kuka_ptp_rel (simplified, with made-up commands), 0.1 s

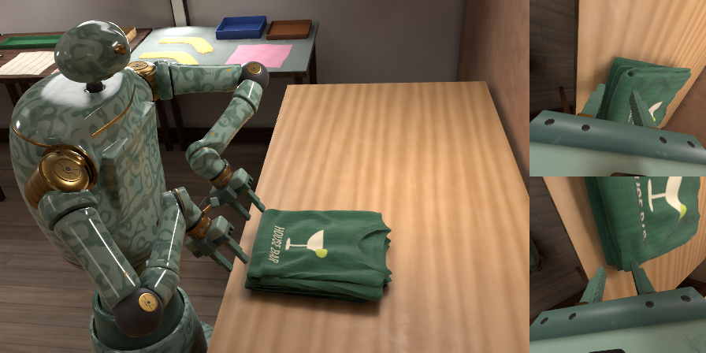R joints 54 36 -84 138 61 -127 43, 379 -114 79, 57 1 -82, 82 1 57, 42. L joints 94 23 -121 134 66 -105 67, 385 89 78, 57 -1 -82, 82 0 57, 43. Torso joints 316. Base. Camera 704 -1066 993, -19 81 -56, 98 17 -10

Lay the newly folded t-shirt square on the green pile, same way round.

R: PTP_REL {A1 1.00, A2 -0.33, A3 1.69, A4 0.03, A5 4.91, A6 -1.56, A7 0.49}
R: GRIP(49.2)
L: PTP_REL {A1 1.19, A2 0.56, A3 1.17, A4 0.13, A5 2.24, A6 1.52, A7 -1.95}
L: GRIP(49.9)
